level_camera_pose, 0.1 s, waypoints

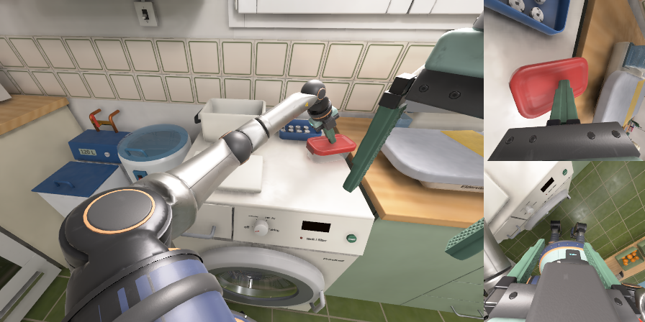R 154 146 106, 0 100 0, 62 0 -79, 80. L 333 363 561, 57 81 16, 78 -59 20, 0. Camera 440, 0 64 77, 100 0 0
R539536277500600500562500421080 L583591390557581516578441520000

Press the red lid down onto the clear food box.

R539537277500600500562500421080 L583588390554583515580444521002
